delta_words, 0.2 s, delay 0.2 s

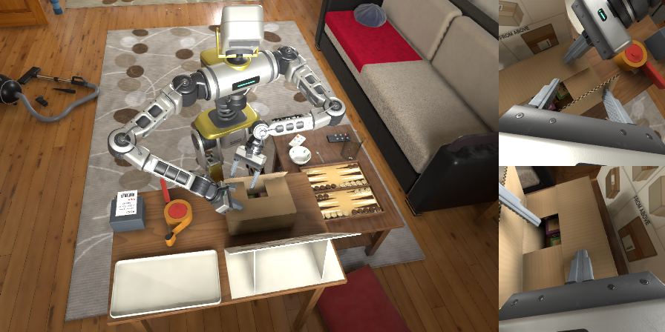R 8 1095 728, 66 74 12, 18 -1 -98, 0. L 15 1041 814, -29 82 -49, -86 -1 51, 81. Base. Camera 1215, 3 76 65, 100 -4 0

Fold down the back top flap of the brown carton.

R left 1 down 5 near 1 tipleft 1 L right 8 down 36 near 32 tipnear 8 ccw 1 tipleft 4 close 1 B500500500
